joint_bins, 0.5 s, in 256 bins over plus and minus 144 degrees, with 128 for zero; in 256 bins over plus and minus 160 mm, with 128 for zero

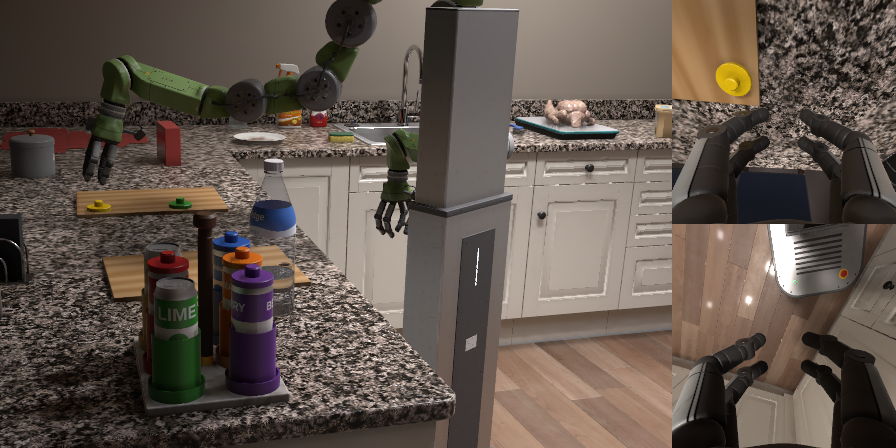R joints 1 -29 -4 121 145 108 62, 246 -200 809, 0 0 -100, 12 99 0, 40, tips 18 -28 147, 18 28 146, -18 28 146, -18 -28 146. L joints 38 24 42 40 28 -110 -29, 535 600 1028, 12 26 -96, -90 43 0, 34, tips 18 25 147, 18 -25 147, -18 -25 146, -18 25 146. Torso joints 824. Base. Camera -1261 1665 1471, 66 -70 -26, -72 -69 3

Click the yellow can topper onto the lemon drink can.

128 128 128 128 128 128 128 81 128 128 128 128 128 128 128 128 128 128 128 128 124 138 116 122 125 141 113 68 128 128 128 128 128 128 128 128 128 128 128 128 128 128 128 128
